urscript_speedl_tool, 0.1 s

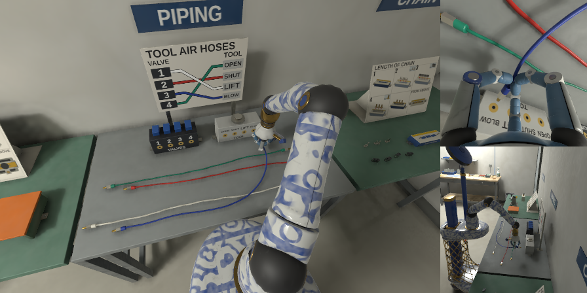R 197 711 607, 0 100 5, -98 1 -22, 2, tips 0 -10 132, 8 6 132, -4 6 132. Base. Camera 1605, 0 76 65, 100 0 0

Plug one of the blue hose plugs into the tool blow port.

speedl(in_tool([-0.052, 0.004, 0.020, 0.00, 0.00, 0.00]), a=5)
rq_move(255)
set_thumb([0.000, 0.008, -0.009])
set_index([-0.010, 0.000, -0.009])
set_middle([0.010, 0.000, -0.009])
set_base([0.000, 0.000, 0.00])
